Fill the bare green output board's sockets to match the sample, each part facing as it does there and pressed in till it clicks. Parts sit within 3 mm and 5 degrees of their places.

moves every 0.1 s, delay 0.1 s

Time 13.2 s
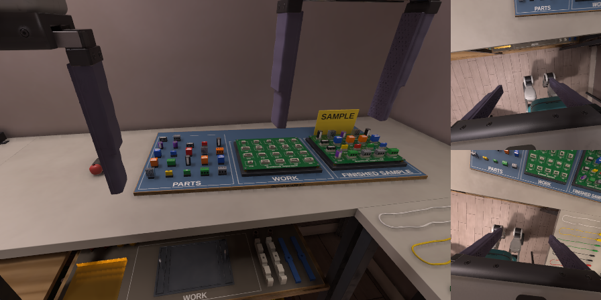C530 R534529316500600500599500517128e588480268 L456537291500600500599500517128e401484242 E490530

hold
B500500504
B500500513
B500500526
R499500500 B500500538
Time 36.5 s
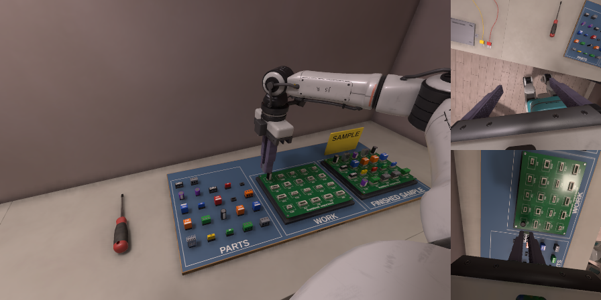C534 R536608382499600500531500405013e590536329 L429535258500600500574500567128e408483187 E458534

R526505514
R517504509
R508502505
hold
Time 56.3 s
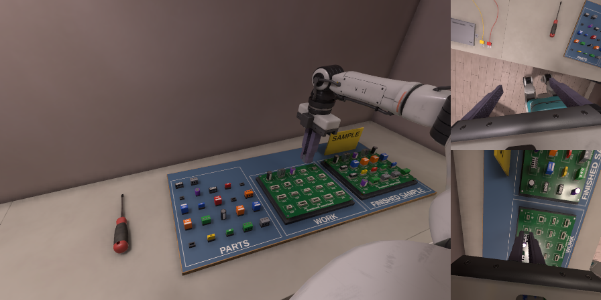C534 R567611395500600500531500405013e596540325 L429536258500600500574500567128e408483187 E458534

R500519499
R500513500
R500510500
R500509500
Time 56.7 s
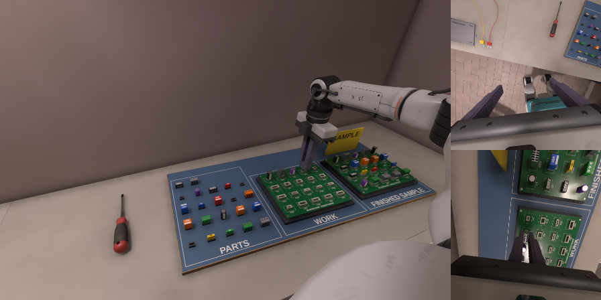C534 R567619395500600500531500405013e596541326 L429536258500600500574500567128e408483187 E458534

R501510500
R501513500
R500516500
R499516499
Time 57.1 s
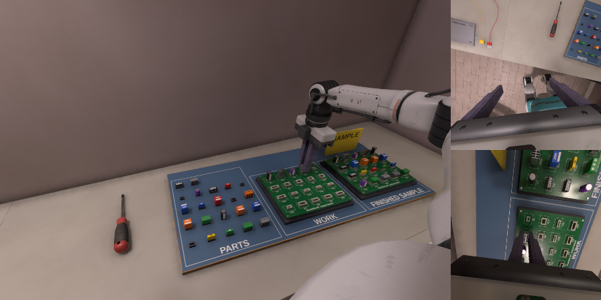C534 R567621395500600501531501405013e596541327 L429536258500600500574500567128e408483188 E458534

R497517499
R496517498
R497517499
R499516499
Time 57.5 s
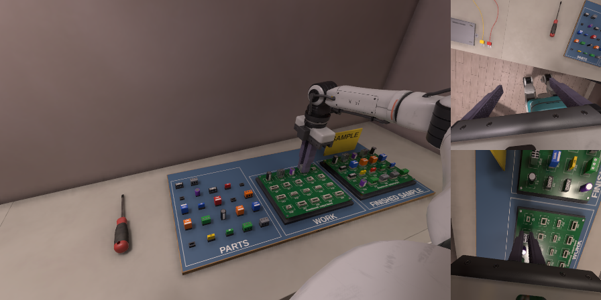C534 R567621396500600501530501405013e595541327 L429536258500600500574500567128e408483188 E458534

R500509499
R500503500
R500500500
R499499500
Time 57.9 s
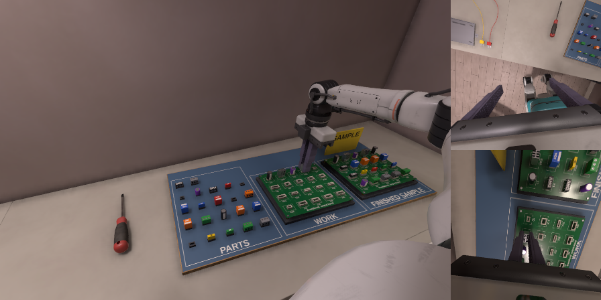C534 R567620394500600500531500405013e596541326 L429535258500600500574500567128e408483187 E458534

R499498500
hold
hold
R500498500500500500517
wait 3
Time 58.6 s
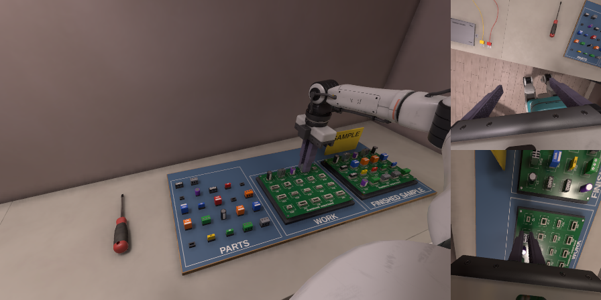C534 R567620395500600500531500405030e596541326 L429535258500600500574500567128e408483187 E458534

hold
hold
R500495499
R500486499
R497482499
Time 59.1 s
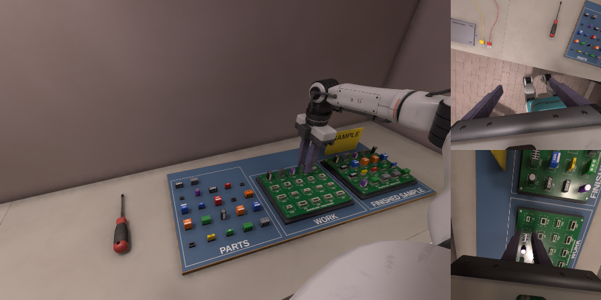C534 R567618394500600500531500405030e596541325 L429535258500600500574500567128e408483187 E458534

R493484496
R485489490
R475493484
R467496478
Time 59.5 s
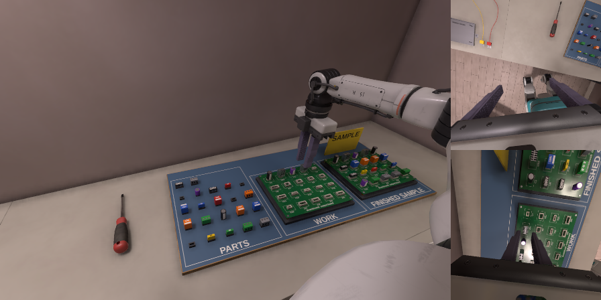C534 R562612391500600500531500405030e597541324 L429535258500600500574500567128e408483187 E458534

R461497474
R458498472
R457499472
R457500472
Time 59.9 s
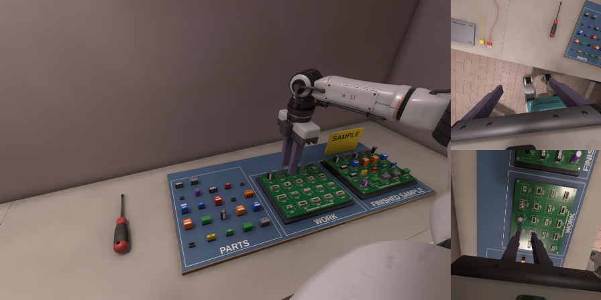C534 R543611378500600501531500405030e596540326 L429535258500600500574500567128e408483187 E458534

R456502472e486493509
R457505472e483492511
R457507472
R457509471
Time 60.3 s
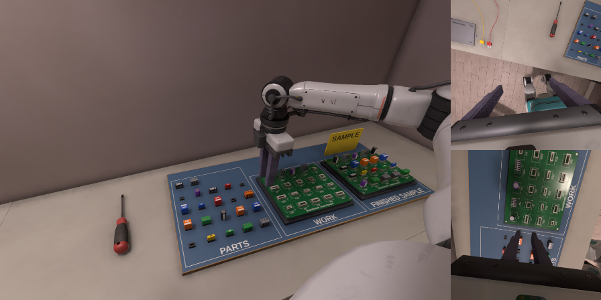C534 R523612366500600501531500405030e589537330 L429536258500600500574500567128e408483187 E458534

R457510472
R459511474
R462511475
R469509480e474497510
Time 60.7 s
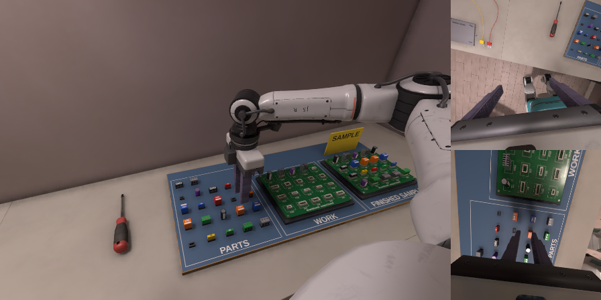C534 R507616356500600500531500405030e577537337 L429535258500600500574500567128e408483187 E458534

R478507486e483495506
R487504492
R495501496
hold
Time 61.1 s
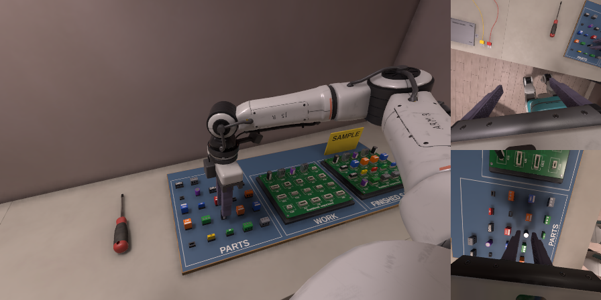C534 R499619350500600500531500405030e571535338 L429535258500600500574500567128e408483187 E458534

hold
hold
R500508501
R501516501
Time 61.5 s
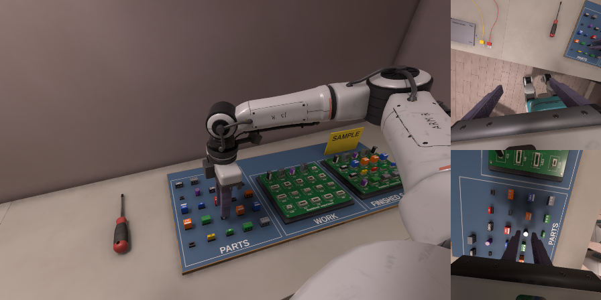C534 R499619350500600500531500405030e571536339 L429535258500600500574500567128e408483187 E458534

R501516500
R500512500
R500506500
hold
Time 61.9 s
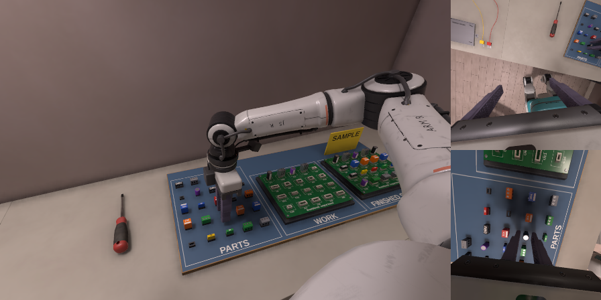C534 R499625350500600500531500405030e570537339 L429535258500600500574500567128e408483187 E458534

hold
R500500500500500500470
hold
hold
hold
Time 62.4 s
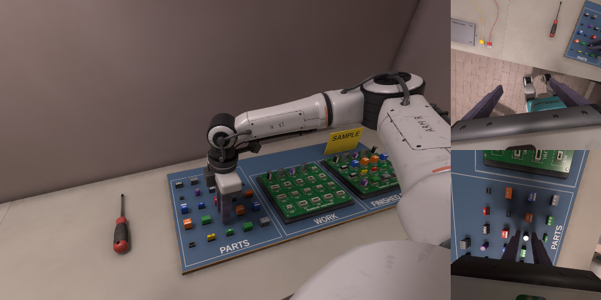C534 R499625350500600500531500405015e570537339 L429535258500600500574500567128e408483187 E458534

hold
hold
R500497500
R500491500
R503482502
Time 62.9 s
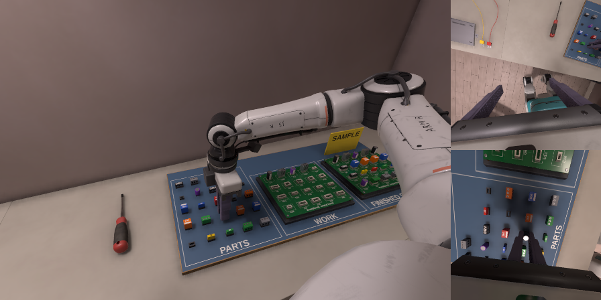C534 R499624350500600500531500405015e571537339 L429535258500600500574500567128e408483187 E458534

R507474504
R515475509
R525483515
R534490521
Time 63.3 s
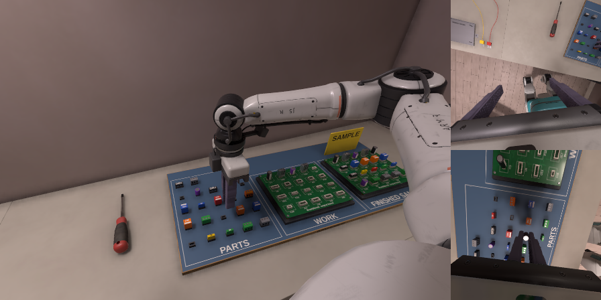C534 R506614354500600500531500405015e578535336 L429535258500600500574500567128e408483187 E458534

R540491525
R543491527
R544491527
R543493527
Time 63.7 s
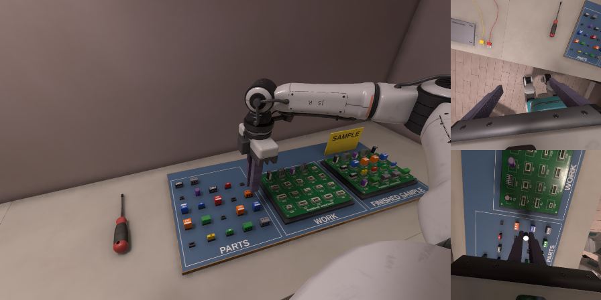C534 R524610365499600500531500405015e590538330 L429535258500600500574500567128e408483187 E458534

R543494527
R544496527
R544497526
R543499526
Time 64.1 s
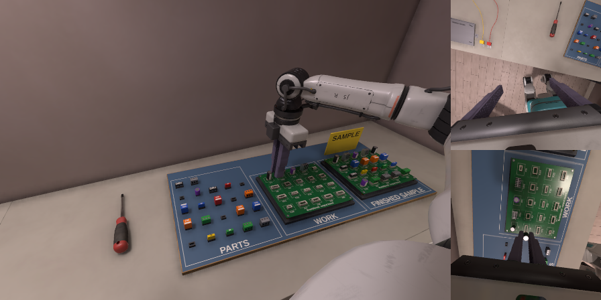C534 R546608379499600500531500405015e597540324 L429535258500600500574500567128e408483187 E458534

R543501527
R544502527
R544503527
R541504525
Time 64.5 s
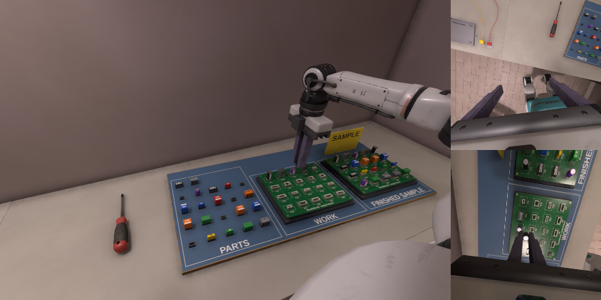C534 R563609389499600499531500405015e599541323 L429535258500600500574500567128e408483187 E458534

R537504523
R530504519
R522503514e493496505
R513502509e495496503
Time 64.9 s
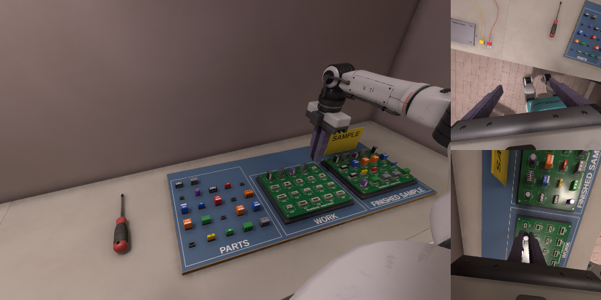C534 R577611397500600499531500405015e597541325 L429536258500600500574500567128e408483187 E458534

R505500504
hold
hold
hold
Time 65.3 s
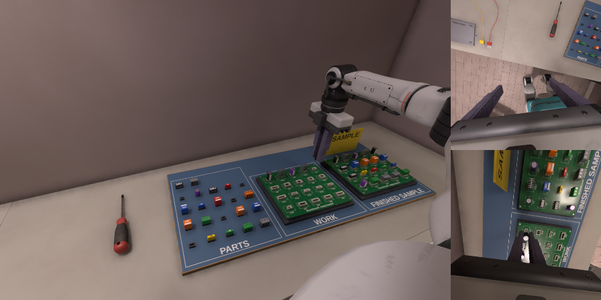C534 R578611398500600500531500405015e596541325 L429536258500600500574500567128e408483187 E458534

R499510499
R499520499
R500519500
R500514500
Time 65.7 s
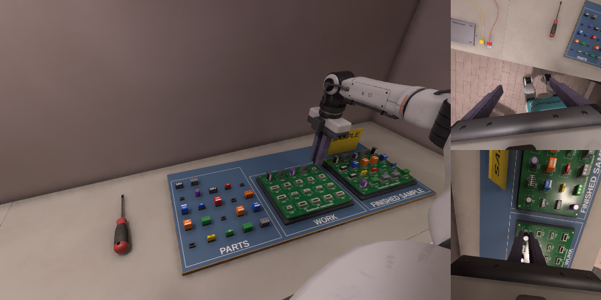C534 R578618398500600500531500405015e596541325 L429536258500600500574500567128e408483187 E458534

R500510500
R500508500
R501509500
R501513500
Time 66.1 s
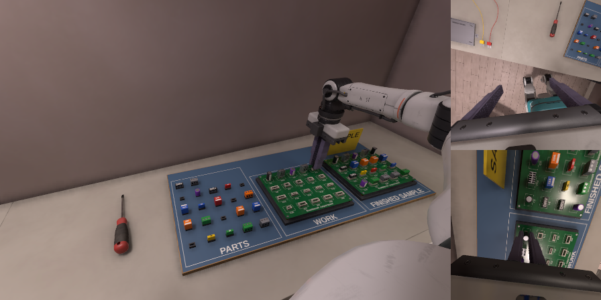C534 R578620398500600501531501405015e596542326 L429536258500600500574500567128e408483187 E458534

R500515500
R499515499
R497516499
R496516498
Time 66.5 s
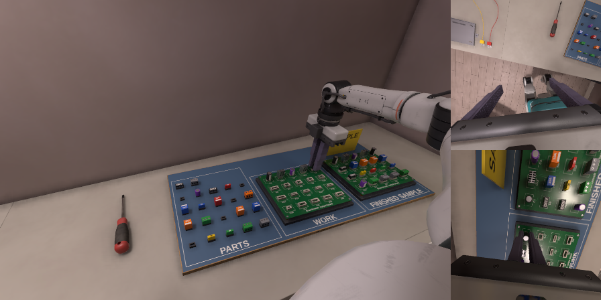C534 R578621399500600501530501405015e596542327 L429536258500600500574500567128e408483188 E458534

R497516499
R499515499
R499509499
R500503500
